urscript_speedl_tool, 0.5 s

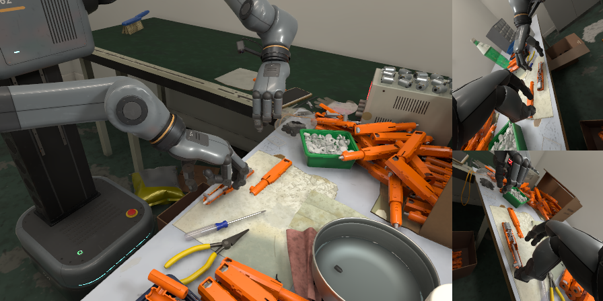R -15 391 451, 12 99 3, 99 -12 8, 66, tips 17 5 124, 27 88 125, 6 88 124, -13 40 67. L 95 352 614, 8 99 -12, 25 10 96, 4, tips 17 -32 124, 25 -61 124, 6 -44 75, -13 -40 67. Camera 1192, 1 57 82, 100 -2 0

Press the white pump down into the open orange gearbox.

speedl(in_tool([-0.006, -0.004, 0.000, -0.08, 0.11, -0.69]), a=5) # right
rq_move(80) # right
set_thumb([0.000, 0.000, 0.000]) # right
set_index([0.000, 0.000, 0.000]) # right
set_middle([0.000, 0.000, 0.000]) # right
set_ring([0.000, 0.000, 0.000]) # right
speedl(in_tool([0.000, 0.000, 0.000, 0.00, 0.00, 0.00]), a=5) # left
rq_move(244) # left
set_thumb([0.000, 0.000, 0.000]) # left
set_index([0.000, 0.000, 0.000]) # left
set_middle([0.000, 0.000, 0.000]) # left
set_ring([0.000, 0.000, 0.000]) # left
